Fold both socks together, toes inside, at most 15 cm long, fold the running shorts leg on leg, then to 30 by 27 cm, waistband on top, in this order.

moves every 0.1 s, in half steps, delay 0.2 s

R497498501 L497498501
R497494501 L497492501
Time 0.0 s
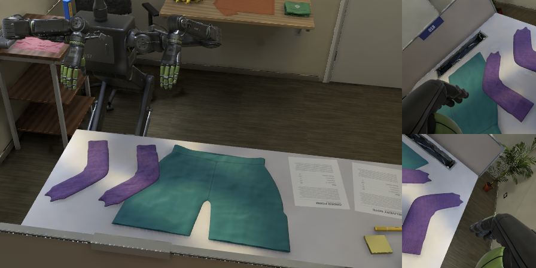C537 R386752675500600500481500402096t515488623i521606624m504606625r487607622l472604602e316715713 L478744670500600500519500598096t515512623i521394624m504394625r487393622l472396602e523732747

R499482502e503482499 L499480502e500486500
R499464504e503464499 L499464502e501472498
R497452501e502454501 L497452501e500458500
R497448501e504456501 L497448501e499450502
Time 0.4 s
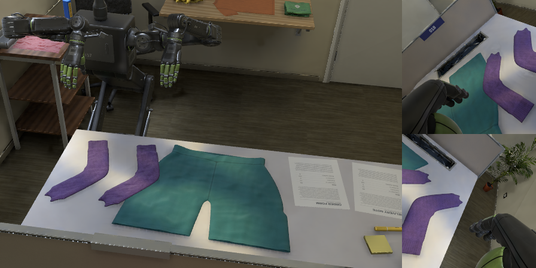C537 R386746675500600500481500402096t515488623i521606624m504606625r487607622l472604602e316711713 L478739670500600500519499598096t515512623i521394624m504394625r487393622l472396602e523728747

R497452501e504458501 L497450503e499454502
R499458504e503460499 L497458503e500464500
R499460502e503460499 L499458502e500464500
R499462502e503462499 L499460502e501466498
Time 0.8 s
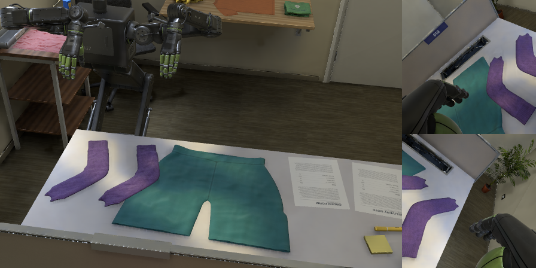C537 R386737675500600500481500402096t515488623i521606624m504606625r487607622l472604602e316701713 L477730670500600501519499598096t515512623i521394624m504394625r487393622l472396602e523717747

R499462502e503464499 L497462501e501468498
R497468503e501468498 L497468501e503476497
Re500478496 Le504490495
hold
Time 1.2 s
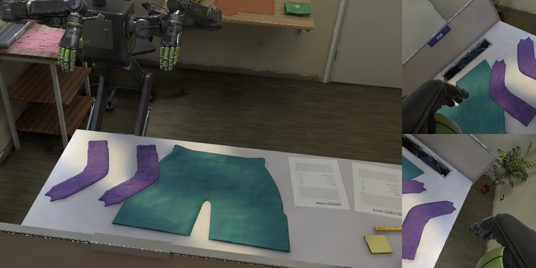C537 R386730674500600500481500402096t515488623i521606624m504606625r487607622l472604602e316693713 L478722670500600500519499598096t515512623i521394624m504394625r487393622l472396602e523710747

R499500502
L499496504
hold
hold
